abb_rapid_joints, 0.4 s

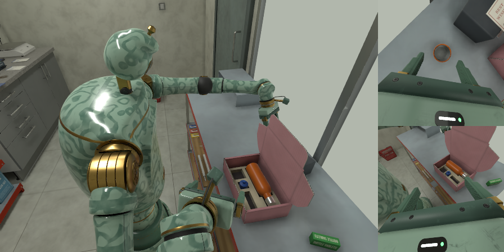R joints 8 48 44 142 -104 112 -57, 324 -267 281, 40 76 -52, 90 -42 8, 110. L joints 85 25 -70 47 -121 85 -56, 697 213 90, 26 -31 -91, -76 -65 1, 80. Torso joints 302. Base. Camera 248 -584 722, 3 81 -59, 100 -6 -4
T_ROB_R: MoveAbsJ [8.3,48.2,43.5,141.8,-103.5,111.8,-56.9], vmax, fine, tool0;
T_ROB_R: g_MoveTo 110.0;
T_ROB_L: MoveAbsJ [85.0,24.9,-69.8,46.7,-120.6,84.8,-56.4], vmax, fine, tool0;
T_ROB_L: g_MoveTo 80.3;
Set_torso [302.2];
Set_base [0.0,0.0,0.0];

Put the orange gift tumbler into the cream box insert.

T_ROB_R: MoveAbsJ [8.3,48.2,43.6,141.7,-103.5,111.8,-56.9], vmax, fine, tool0;
T_ROB_L: MoveAbsJ [82.4,18.2,-69.0,36.3,-119.4,78.8,-59.4], vmax, fine, tool0;
Set_base [0.0,-0.1,0.0];
